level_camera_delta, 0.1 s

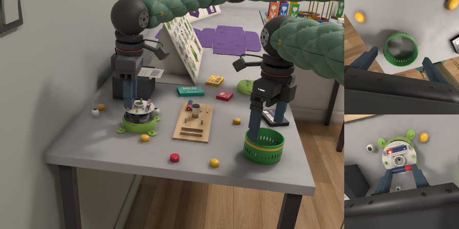R -90 395 870, 0 100 0, -10 0 -100, 47. L 235 397 750, 0 100 0, 66 0 75, 108. Camera 474, 2 45 89, 100 -4 0

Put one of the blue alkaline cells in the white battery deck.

R500505500500500500490 L500500500
